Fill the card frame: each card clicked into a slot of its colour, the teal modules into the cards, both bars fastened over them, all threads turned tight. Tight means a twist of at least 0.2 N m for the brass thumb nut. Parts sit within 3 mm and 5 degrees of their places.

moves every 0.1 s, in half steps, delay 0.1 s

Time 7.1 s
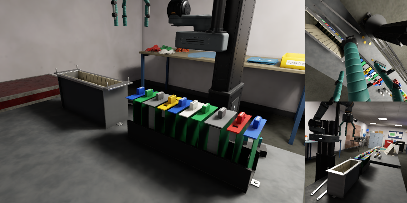C521 R476500467500600499562501579128e512417514

hold
R500496500
R500484500e500484500
R500468500e500466500
R500456500e500456500
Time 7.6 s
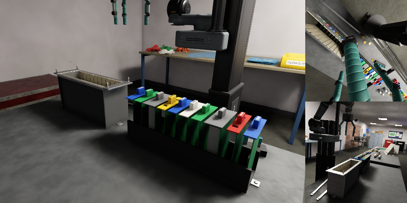C521 R476497467500600499562501579128e513416514

R500446500e500456500
R500448500e502456501
R500460500e500458500
R500460500e500458500
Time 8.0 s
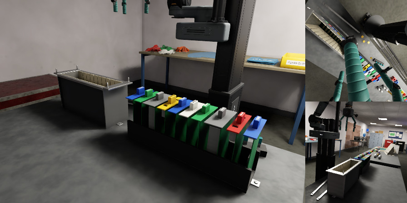C521 R476485467500600499562501579128e513404514

R500458500e500458500
R500460500e500458500
R500466500e500460500
R500476500e498466499
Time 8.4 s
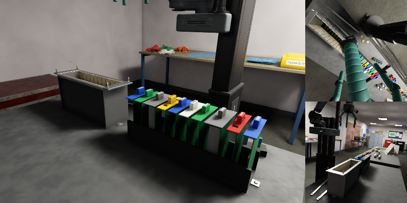C521 R477477467500600499562501579128e513397514

hold
hold
hold
hold
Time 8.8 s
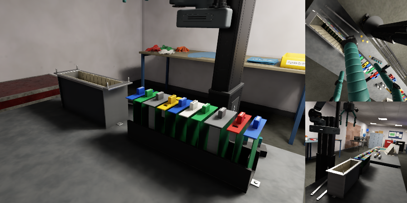C521 R477476467500600499562501579128e512393513

hold
B500500501
B501500508
B503500518
B506500530
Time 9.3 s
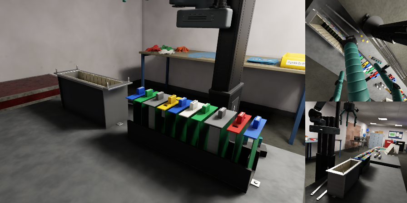C521 R478475465500600499560501580128e512393512

B508500541
B509499550
B510499558
B512499566
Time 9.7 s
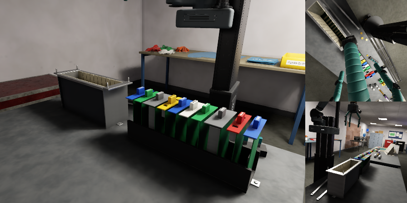C521 R484475452500600499547501588128e512393504

B513498572
B514497575
B514496576
B513495577
